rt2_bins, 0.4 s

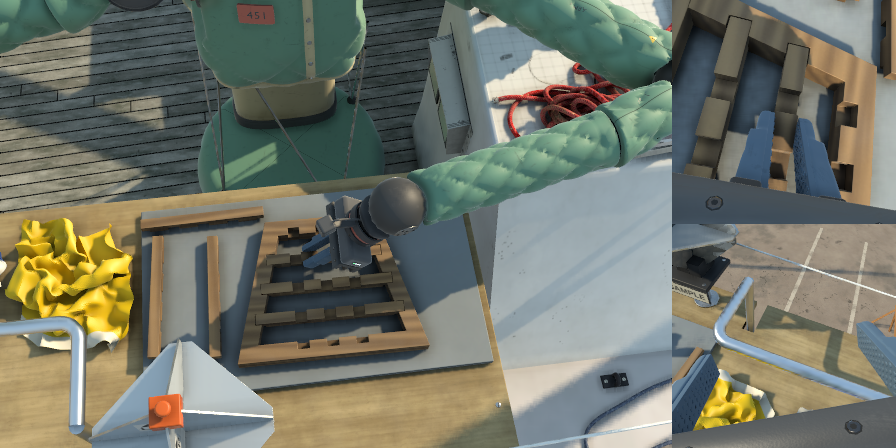R 622 -479 348, 81 19 -56, 42 -86 31, 110. L 583 0 40, -2 -64 -76, -100 3 0, 17. Camera 1072 -35 1212, -42 7 -91, 13 99 1

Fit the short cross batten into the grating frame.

0 128 128 128 128 128 128 0 128 128 128 128 128 128 186
